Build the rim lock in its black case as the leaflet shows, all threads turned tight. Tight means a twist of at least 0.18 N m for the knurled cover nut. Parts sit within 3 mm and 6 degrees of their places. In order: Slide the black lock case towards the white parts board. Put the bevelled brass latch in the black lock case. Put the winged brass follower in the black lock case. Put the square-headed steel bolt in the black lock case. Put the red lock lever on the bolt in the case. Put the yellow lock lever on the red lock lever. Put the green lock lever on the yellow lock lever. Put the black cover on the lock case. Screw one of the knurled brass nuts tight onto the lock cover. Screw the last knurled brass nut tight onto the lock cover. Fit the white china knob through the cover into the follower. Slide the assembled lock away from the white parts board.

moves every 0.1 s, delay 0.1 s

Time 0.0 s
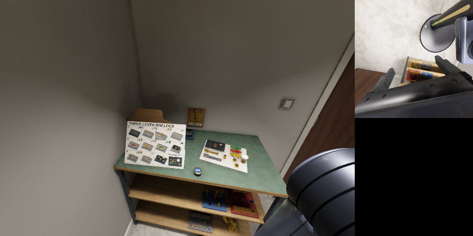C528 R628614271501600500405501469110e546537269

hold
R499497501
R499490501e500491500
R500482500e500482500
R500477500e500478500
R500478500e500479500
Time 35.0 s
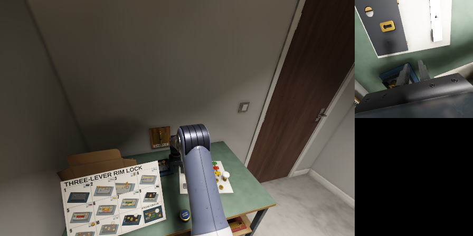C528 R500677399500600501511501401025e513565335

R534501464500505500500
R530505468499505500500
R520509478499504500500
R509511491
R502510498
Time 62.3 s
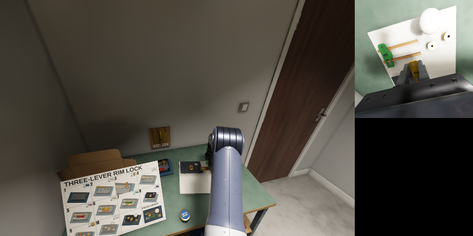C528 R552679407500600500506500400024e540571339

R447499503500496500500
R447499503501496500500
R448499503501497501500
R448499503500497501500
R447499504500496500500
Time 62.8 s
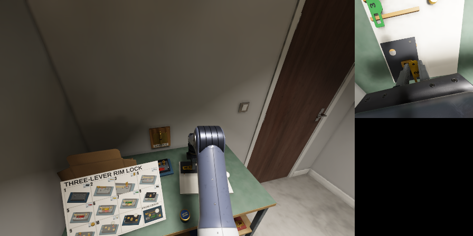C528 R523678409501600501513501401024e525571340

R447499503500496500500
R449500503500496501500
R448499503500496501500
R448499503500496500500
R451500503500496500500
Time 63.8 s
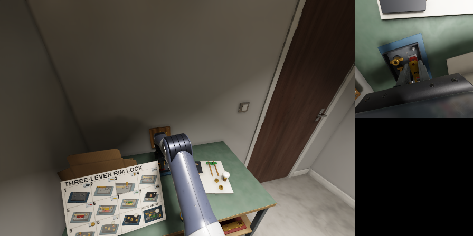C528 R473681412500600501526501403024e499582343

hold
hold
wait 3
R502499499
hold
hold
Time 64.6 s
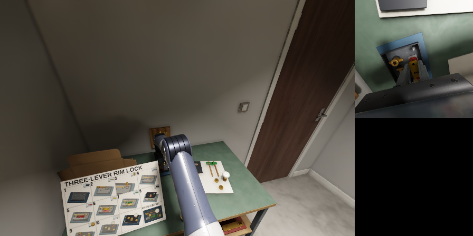C528 R473682413500600501526501403024e499583343

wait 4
R501502500
R500506500500499500500
R500507500
R501507499
R501507499
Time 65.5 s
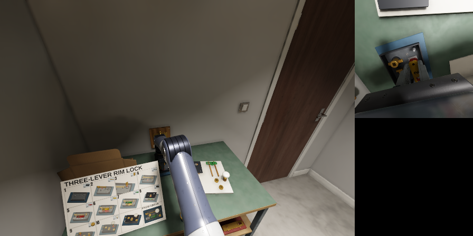C528 R473684413500600501526501404024e499584344

R501507499
R501504499
hold
hold
hold
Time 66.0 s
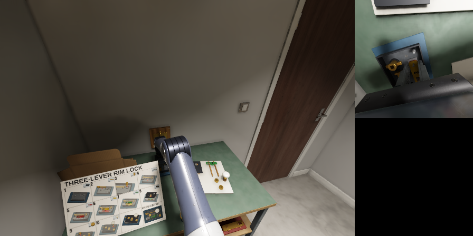C528 R473687413500600501526501404024e499586344

hold
R500499500500500500510
R500499500500500500503
R501495499
R501487498
R507479500500501500500
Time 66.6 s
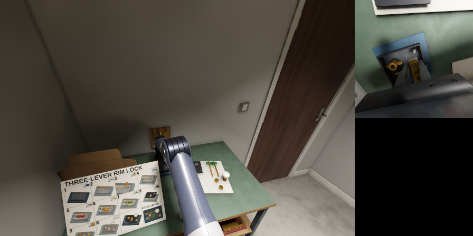C528 R473687413500600500526500404027e499585344

R517473502
R531477504500502500500
R544488506500503500500
R552497507500504500500
R555499507500504500500
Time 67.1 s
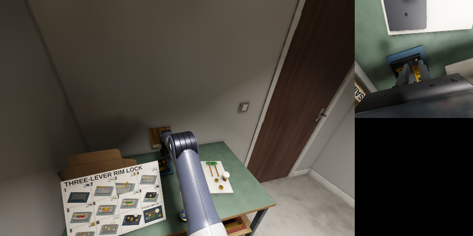C528 R486676415500600501523501403027e506578343

R554499507500504500500
R555499507500504500500
R554499507500504500500
R553499507500504500500
R553500507500504500500
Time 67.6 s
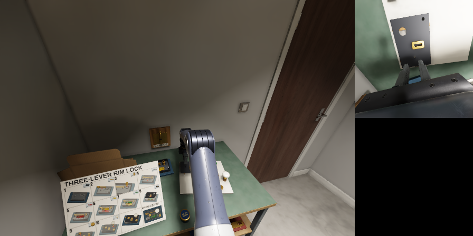C528 R516676419500600500516500401027e521578345

R554500507500504499500
R554500507500504499500
R554499507500504500500
R553499507500504500500
R553500507500504500500
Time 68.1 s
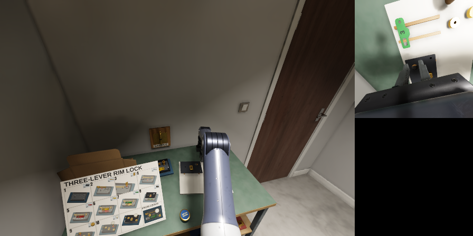C528 R545676423500600500508500400027e536583347

R549503507500503500500
R542507505500503499500
R529511503
R513514501
R501511500
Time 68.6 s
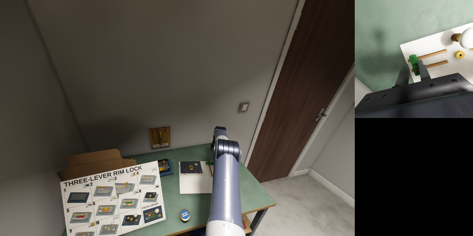C528 R569680427500600499502499400027e549594350

R499505499
hold
hold
hold
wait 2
R499499498
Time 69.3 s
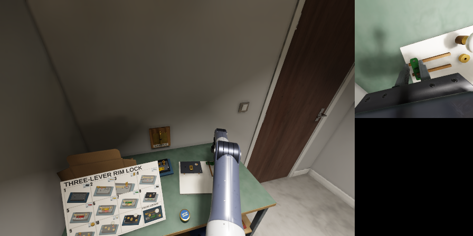C528 R570683427501600500502500400027e549596351

hold
hold
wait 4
R499505499501501501504
R499511499
R499513499
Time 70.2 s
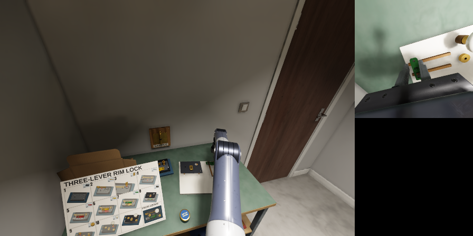C528 R569684427500600500502500400031e549596351

R499511499
R500507498
hold
hold
hold
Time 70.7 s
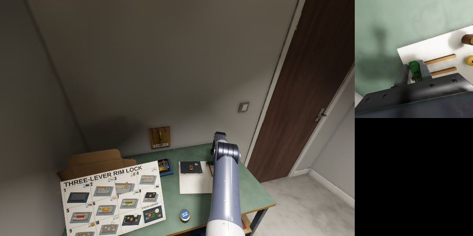C528 R569689427500600500502500400031e549598351

R500499499500500500481
hold
hold
hold
hold
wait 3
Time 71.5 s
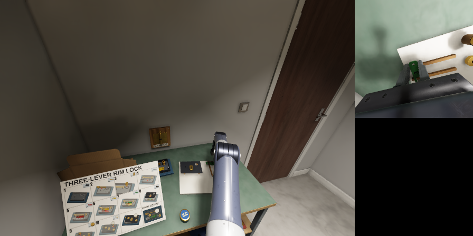C528 R569689427500600500501500400024e549598352

R500498499
R499492499
R498485499
R489478497
R477474496500499500500
R463481494500497500500
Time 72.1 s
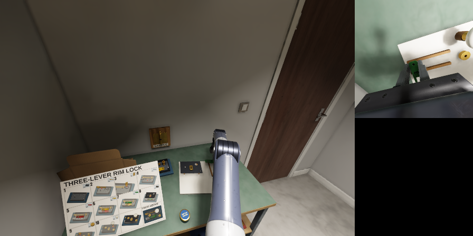C528 R566682426500600500502501400024e548594350

R453491492500496500500
R448497491500496500500
R447498491500496500500
R447499491500496501500
R448499491500496501500
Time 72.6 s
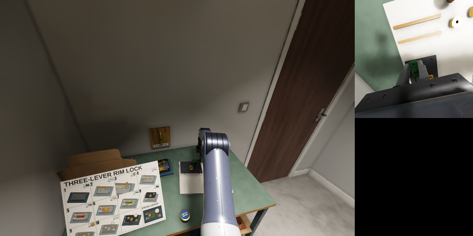C528 R540678423500600500509500400024e535583348

R448498491500496500500
R448498492500496500500
R448499492500496501500
R449500491500497501500
R448499491500497500500
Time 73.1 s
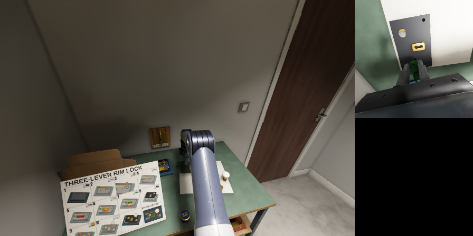C528 R511678418499600500516500401024e520579345

R448499492500496500500
R448499492500496501500
R449499492500496501500
R454500492500496500500
R462502493501497500500
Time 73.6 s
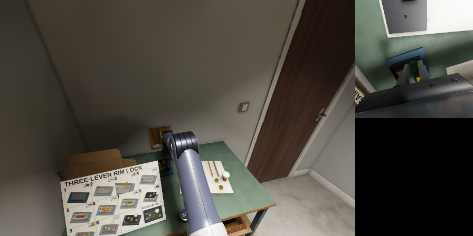C528 R482678414499600500523500403024e505579343

R477506495
R491509498
R499507499
hold
hold
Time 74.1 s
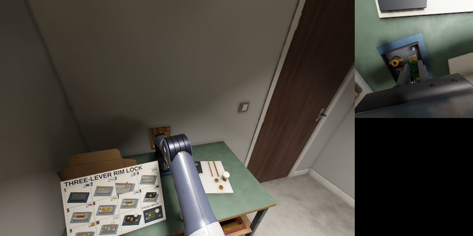C528 R473682412499600501525501403024e499582343

hold
hold
hold
R501499500
hold
R501500500
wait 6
R501502499500499500500
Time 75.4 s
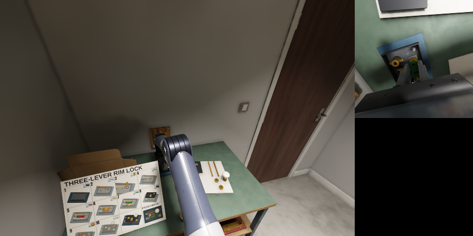C528 R473682413499600501525501403024e499583343

R501505499
R501507499
R501506499
R501506499
R500505499
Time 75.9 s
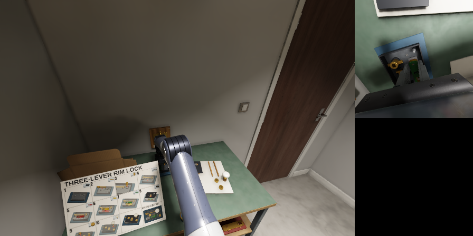C528 R474685413499600501526501403024e499584344

R501503499
hold
hold
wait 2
R500499500500500500510
R500499500500500500503
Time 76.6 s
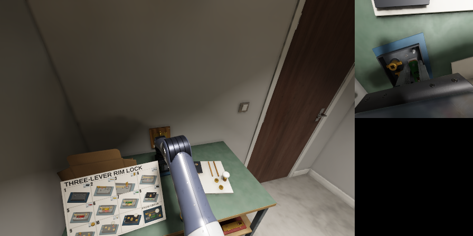C528 R474687413499600501526501403024e499585344

R501495499
R501487498
R507479499500501500500
R518475500500502500500
R532479501500504500500
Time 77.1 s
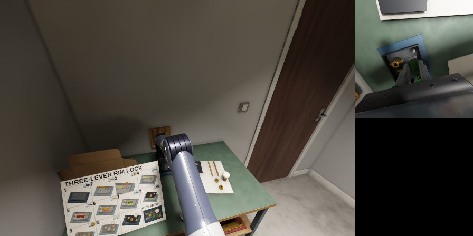C528 R476680413500600501525501403027e500582343

R544489501499506500500
R552497501499507500500
R553499501500507500500
R553499500500507500500
R553499500500507500500
